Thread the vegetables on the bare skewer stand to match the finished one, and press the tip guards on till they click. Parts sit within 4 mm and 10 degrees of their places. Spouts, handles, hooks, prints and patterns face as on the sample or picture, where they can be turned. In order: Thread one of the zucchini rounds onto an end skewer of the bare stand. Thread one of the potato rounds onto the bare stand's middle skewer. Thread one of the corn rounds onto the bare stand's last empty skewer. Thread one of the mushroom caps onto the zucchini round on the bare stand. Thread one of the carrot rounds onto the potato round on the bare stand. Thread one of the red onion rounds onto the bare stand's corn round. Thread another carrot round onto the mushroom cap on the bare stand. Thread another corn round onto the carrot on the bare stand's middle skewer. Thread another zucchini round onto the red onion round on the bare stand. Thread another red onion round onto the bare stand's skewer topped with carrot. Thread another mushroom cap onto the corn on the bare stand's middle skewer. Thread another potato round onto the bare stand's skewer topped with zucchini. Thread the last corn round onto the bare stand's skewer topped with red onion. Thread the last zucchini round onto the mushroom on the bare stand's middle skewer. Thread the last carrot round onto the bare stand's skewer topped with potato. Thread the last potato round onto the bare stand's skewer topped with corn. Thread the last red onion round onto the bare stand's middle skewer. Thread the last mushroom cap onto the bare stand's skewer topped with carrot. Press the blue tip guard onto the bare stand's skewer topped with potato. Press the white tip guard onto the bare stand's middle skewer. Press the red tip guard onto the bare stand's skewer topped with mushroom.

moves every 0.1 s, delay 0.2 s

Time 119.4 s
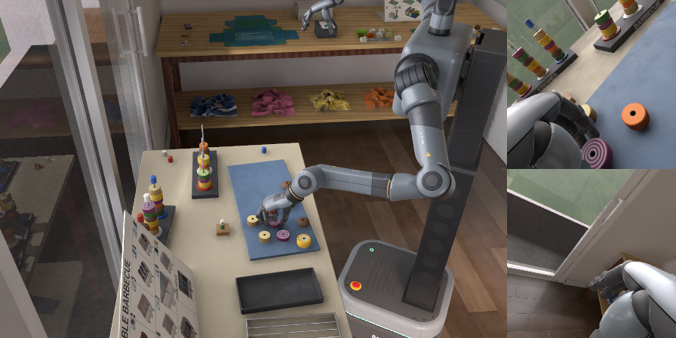C537 R563685728500600499412500547096t517487622i529606623m506607625r482607621e672651734 L514773543500600501599500485034t517479623i526427625m506428624r487460562e620709507

L479462530
L475467536500498499500
L474471539r500499499
L473474540500499500500
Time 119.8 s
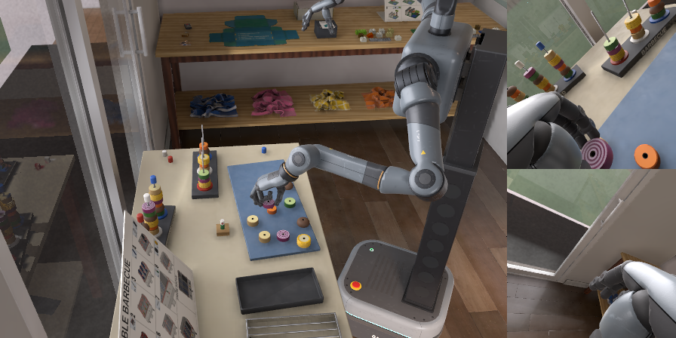C537 R563685727500600499412500547096t517487622i529606623m506607625r482607621e672651734 L508757551500600501599500486034t517479623i526427625m506428624r487459558e612707505

L472476540500498500500
L472477541
L472479542501499501500
L471482543501499501500
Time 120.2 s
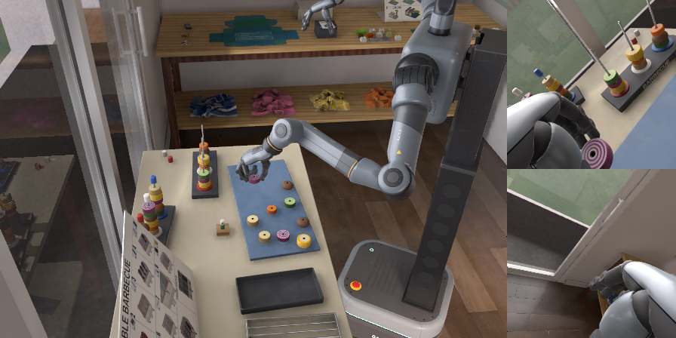C537 R563685727500600499412500547096t517487622i529606623m506607625r482607621e672651734 L496745569501600500599499489034t517479623i526427625m506428624r487458557e592711512

L471483543500498500500
L471484543
L471485543500499501500
L471487544500498501500
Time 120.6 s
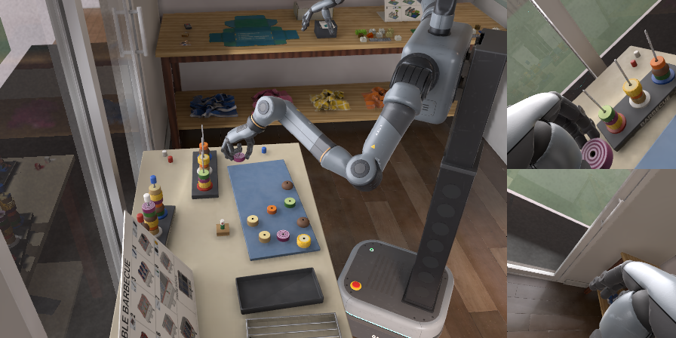C537 R563685727500600499412500547096t517487622i529606623m506607625r482607621e672651734 L484737587501600501600499491034t517479623i526427625m506428624r487458557e572712525

L470488544
L470490545501499501500
L470492545501499501500
L470496545500498501500
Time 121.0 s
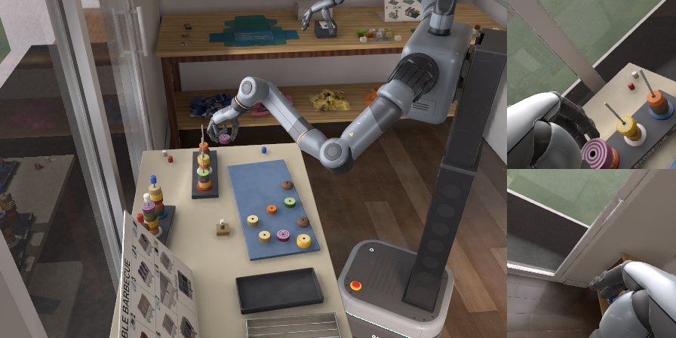C537 R563685728500600499412500547096t517487622i529606623m506607625r482607621e672651734 L471731607501600500600499494034t517479623i526427625m506428624r487458557e557709543

L470500544500498501500
L472503541
L475506536501499501500
L482508526
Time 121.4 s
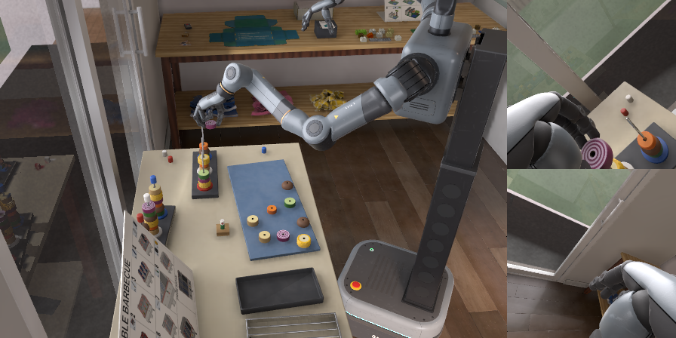C537 R563685728500600499412500547096t517487622i529606623m506607625r482607621e672651734 L458729627500600500600499496034t517479623i526427625m506428624r487458557e547701564

L490509514
L496508505
hold
L500502499
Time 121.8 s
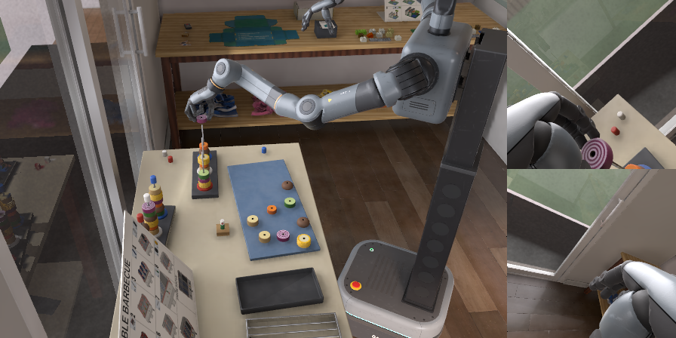C537 R563685728500600499412500547096t517487622i529606623m506607625r482607621e672651734 L450732639500600500600500497034t517479623i526427625m506428624r487458557e544694579

hold
hold
hold
L501503500
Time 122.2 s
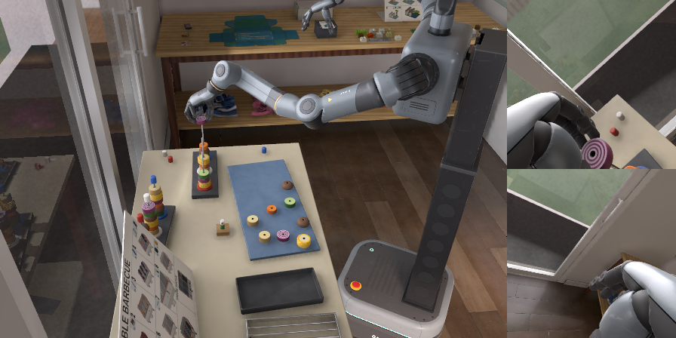C537 R563685727500600499412500547096t517487622i529606623m506607625r482607621e672651734 L450733639500600500600500497034t517479623i526427625m506428624r487458557e544694580

L501506500
L501508501
L500507501
L500506500
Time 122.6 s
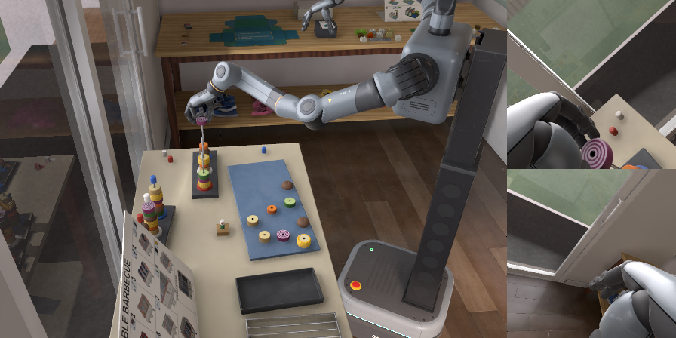C537 R563685728500600499412500547096t517487622i529606623m506607625r482607621e672651734 L450735639500600500600500497034t517479623i526427625m506428624r487458557e544695580

L500505499
hold
hold
hold
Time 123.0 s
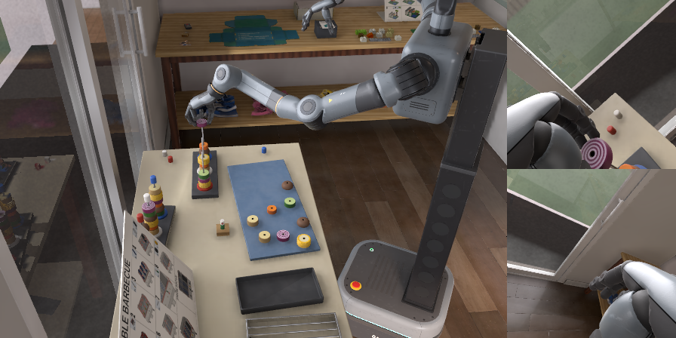C537 R563685728500600499412500547096t517487622i529606623m506607625r482607621e672651734 L450737639499600501600501497034t517479623i526427625m506429624r487458557e545696580

L500502500t500497499i500502499m500501500
L500501499t500499500i500499500m500500501
L500500499t500501500m500499500
Lt500502500i500498500m500498500
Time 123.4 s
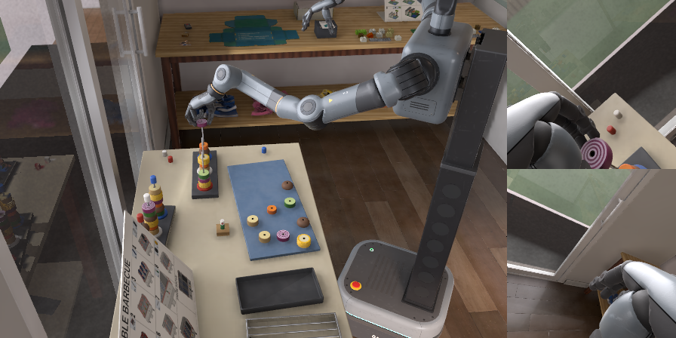C537 R563685728500600499412500547096t517487622i529606623m506607625r482607621e672651734 L450737639499600500600501497034t517479623i526427625m506429624r487458557e545696580

Lt500502500i500498500m500498499
L500500500t500503500i500497500m500497500
L500495500t500503500i500497500m500496500
L500489500t500503500i500497500r500501504e495495497
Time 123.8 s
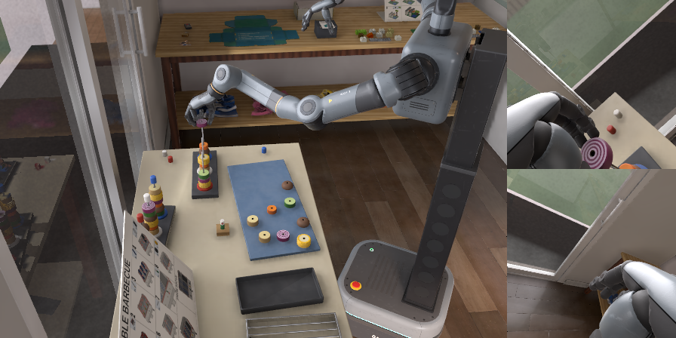C537 R563685728500600499412500547096t517487622i529606623m506607625r482607621e672651734 L450737639500600500600500497039t516481623i526425625m506426624r487458557e545696580

L499484500r500501505
L500484502500500499500t500497500i500503500m500503500r500501509
L500490501t500490500i499509500m500509500r500501506
L500498500t500488500i499512500m500511500
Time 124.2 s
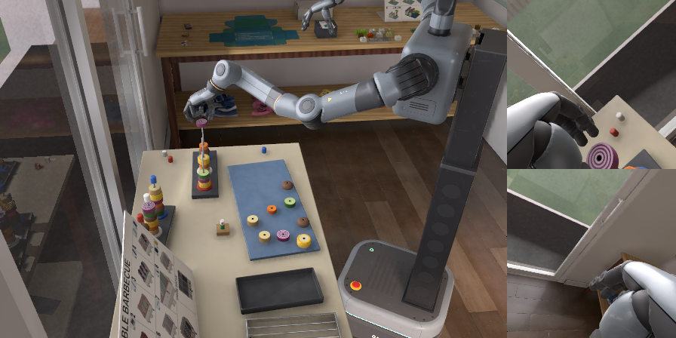C537 R563685728500600499412500547096t517487622i529606623m506607625r482607621e672651734 L450732639500600500600500497045t516484623i526422625m506423624r487459561e543694579

Lt500489500i499512500m500511500
L500502500t500492500i499506500m500505500
L500502500t500498500i500505499m500505500
L500502500t500499500i500503500
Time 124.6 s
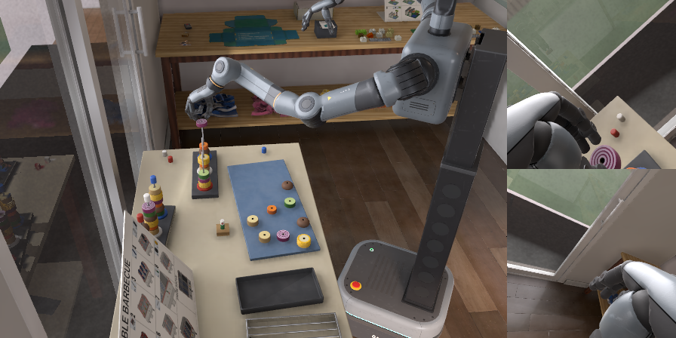C537 R563685728500600499412500547096t517487622i529606623m506607625r482607621e672651734 L450731640500600500600500497020t516472623i525435625m506435624r487460566e543693580

Li500502500m500501500
L500501500t501495499i500503499m500502499r500500498
L500502500t500501500i500501500m500500501r500500501
L500502500t501497500i500502500m500502500r500500499
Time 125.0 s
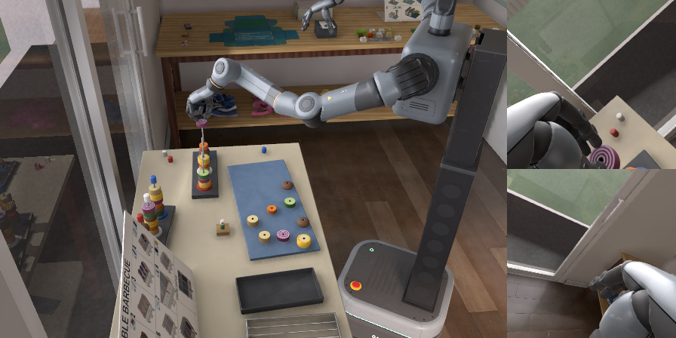C537 R563685728500600499412500547096t517487622i529606623m506607625r482607621e672651734 L450731640500600500600500497015t516470623i525438625m506438624r487460566e543693580

L501505500t500501501i500499501m500500501r500500501
L501509500t500498500i500501500m500502499
L500516499t500501500i500499500m500499500
L500526499
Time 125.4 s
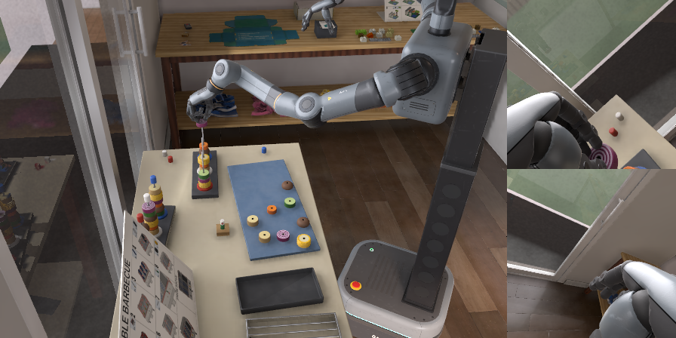C537 R563685728500600499412500547096t517487622i529606623m506607625r482607621e672651734 L450733640500600500600500497012t517468623i525440625m506439624r487460566e543693580

L500534499i500498500
L499539499t500501501i500497501
L499540499m500497502
L500538499m500496502
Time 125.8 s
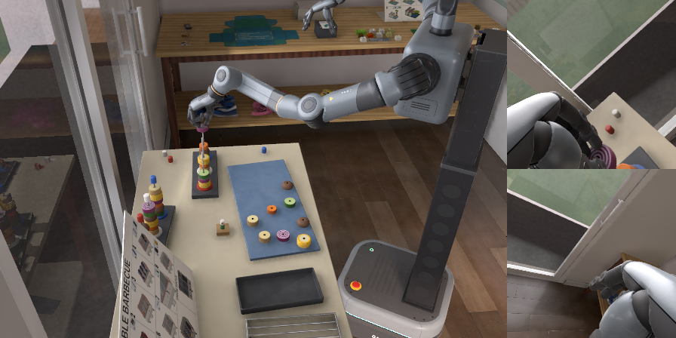C537 R564685727499600499412500547096t517487622i529606623m506607625r482607621e672651734 L450740640499600500600501497011t517467623i525440624m506440623r487460566e544695581

L500535499i500496501m500495503
L500531498
L500525498i500496501m500495503
L500520498t500502501i500496501m500495503
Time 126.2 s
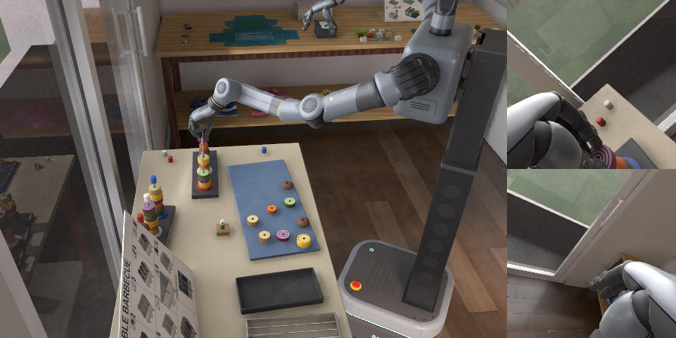C537 R564685727499600499412500547096t517487622i529606623m506607625r482607621e672651734 L450751640500600500600500497010t517467624i525440624m506440623r487460566e546697584

L500515499m500494503
Lt500503501
Lt500503500
hold
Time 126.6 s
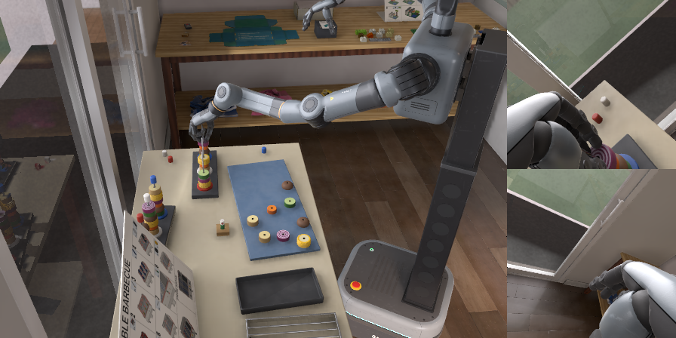C537 R564685727499600499412500547096t517487622i529606623m506607625r482607621e672651734 L450754640500600500600501497011t517467624i525439625m506439624r487460566e547697586

Lt500504500
L500513499i500496501
L500514498m500494503
L500514498m500494502
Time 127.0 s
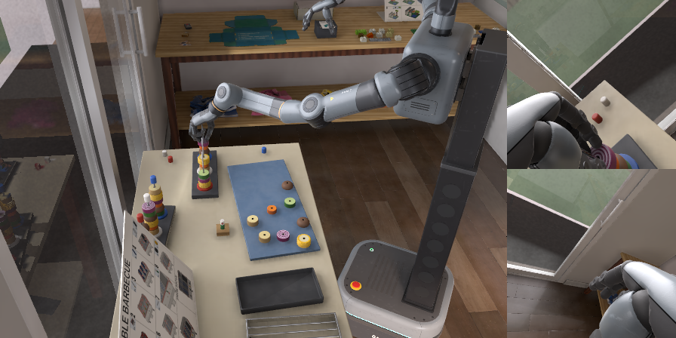C537 R564685727499600499412500547096t517487622i529606623m506607625r482607621e672651734 L450754640499600500600501497012t517467623i525439625m506439624r487460566e547697586

hold
hold
Lt500504501
L500512498t500506501i501495500m500492502
L500505498i501494500
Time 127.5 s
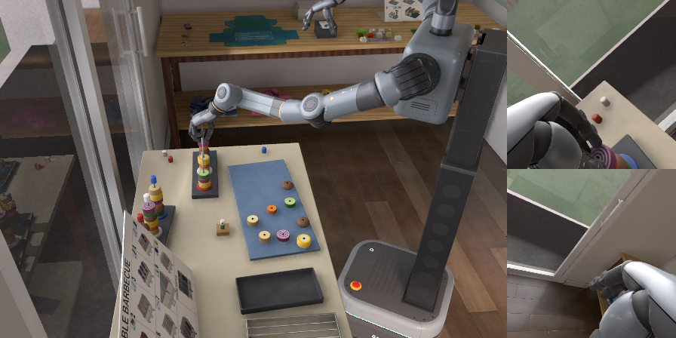C537 R564684727499600499412500547096t517487622i529606623m506607625r482607621e672651734 L450755640499600501600501497013t516468623i525438625m506438624r487460566e547697586

L500494498t501509501i501493500m500490502
L499475499t501513501i501489500m500485502
L499456500t500512500i501489500m500486500
L502450500m500492498
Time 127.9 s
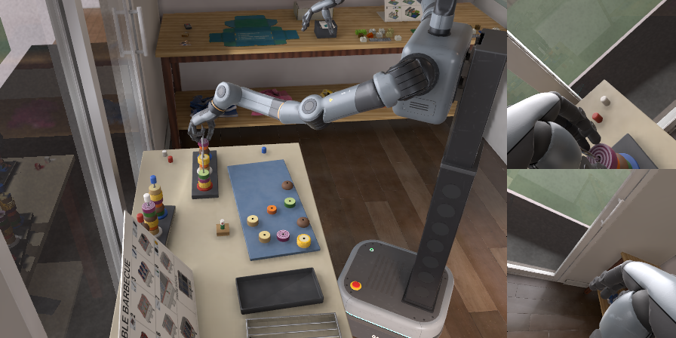C537 R563685728500600499412500547096t517487622i529606623m506607625r482607621e672651734 L450753640501600500600499497027t517474624i525432625m506430626r487460566e547698585

L505455498m500498498e493492488
L513472493m500501499e498503478
L524490486
L535505479m500501500
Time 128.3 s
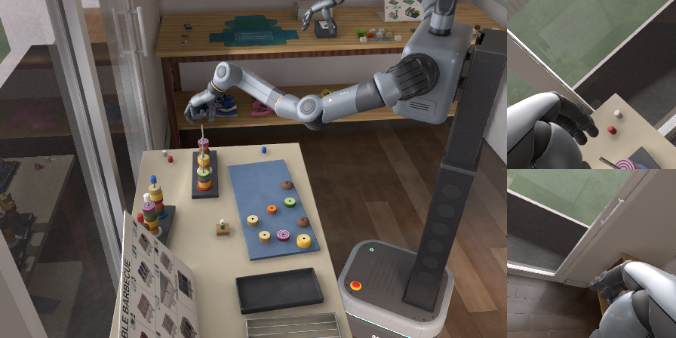C537 R563685728499600499412500547096t517487622i529606623m506607625r482607621e672651734 L451733639500600500600500497046t517484624i526422625m506421624r487460566e544695580

L542513475
L545517474
L545517475
L544518475e526520463
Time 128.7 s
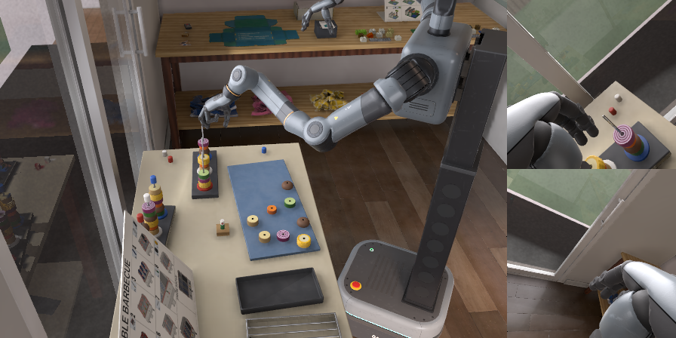C537 R563685727500600499412500547096t517487622i529606623m506607625r482607621e672651734 L467735630500600501600500497047t517485624i526422625m506421625r487460566e549705564

L543518475e528516463
L544518475e530515466
L545518475e533513467
L545518474e534510467
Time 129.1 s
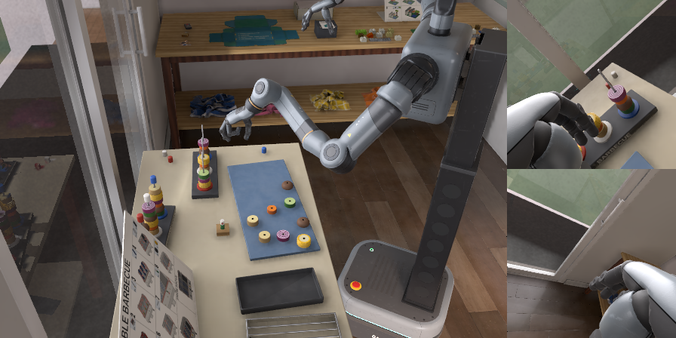C537 R563685728500600499412500547096t517487622i529606623m506607625r482607621e672651734 L486742619500600501600500497047t517485624i526422625m506422625r487460566e561715547

L545518475e536507468
L544518475e537504469
L544518475e538500469
L543518475
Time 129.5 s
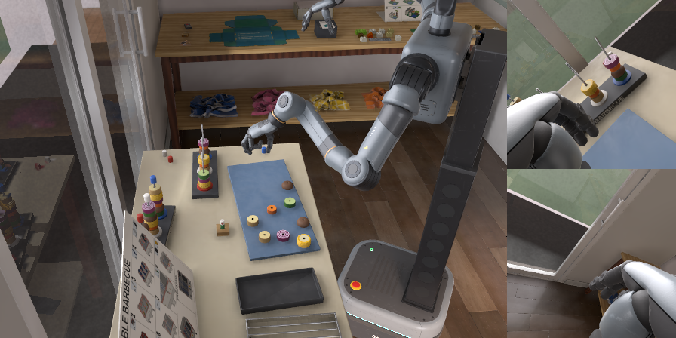C537 R563685728500600499412500547096t517487622i529606623m506607625r482607621e672651734 L505749607500600501600500497047t517485624i526422625m506422625r487460566e576719533

L542518476
L535520480
L525522486
L513519493
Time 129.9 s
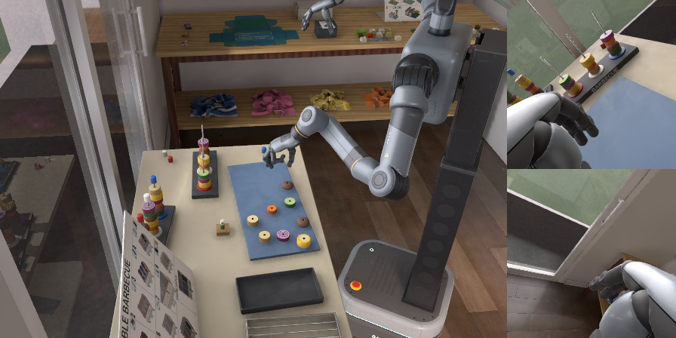C537 R563685727500600499412500547096t517487622i529606623m506607625r482607621e672651734 L523757597500600501600500498047t517485624i526422625m506422625r487460566e593718519

L504514498
L500508500
hold
hold
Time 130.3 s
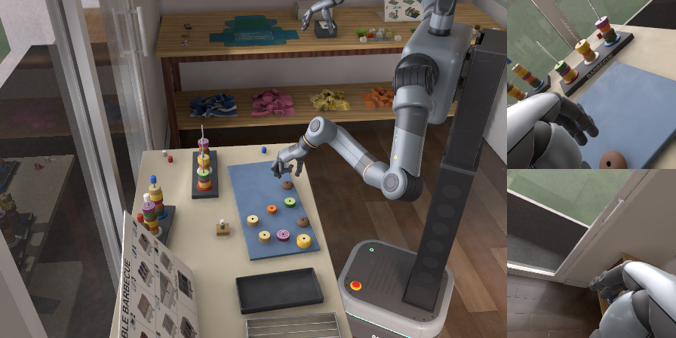C537 R563685728500600499412500547096t517487622i529606623m506607625r482607621e672651734 L528764594501600501600500498047t517485624i526422625m506422625r487460566e601717515

hold
L500510500e499499500
L500520499e501501501
L500523499e502503502
